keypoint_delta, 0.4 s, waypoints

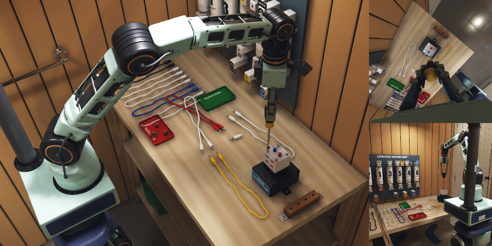R 170 871 909, 0 100 0, -16 0 -99, 28. Base. Camera 2037, -6 70 71, 100 9 0

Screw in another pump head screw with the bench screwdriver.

R500512500503501470497501530 B500500500
